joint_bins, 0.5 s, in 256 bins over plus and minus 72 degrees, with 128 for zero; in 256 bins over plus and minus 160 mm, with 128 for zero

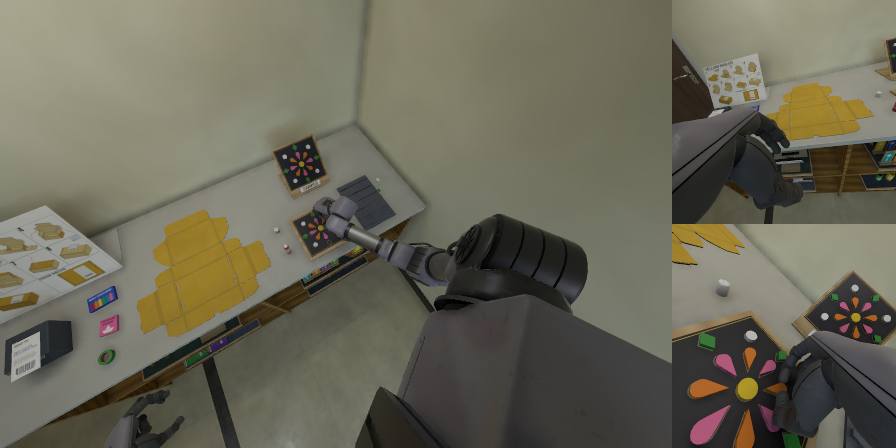R joints -3 15 83 4 -44 18, 457 -406 793, 0 -1 -100, 97 -25 0, 5, tips 15 30 109, 21 54 110, 5 45 63, -12 42 56, -28 40 52. L joints -4 31 125 45 -75 16, 440 281 1013, -7 -34 -94, -98 18 1, 50, tips 15 -14 124, 23 -79 125, 5 -79 125, -11 -41 66, -27 -38 59. Torso joints 569. Base. Head -60 65. Camera 190 -53 1660, 21 -37 -90, -87 -50 0

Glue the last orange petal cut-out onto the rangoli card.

128 129 130 129 127 128 23 127 123 129 128 134 130 128 128 129 128 128 128 128 128 128 128 128 128 128 128 128 134 128 128 128 128 128 128 128 128 128 128 128 128 128 128 128 128 128 128 128 128 128
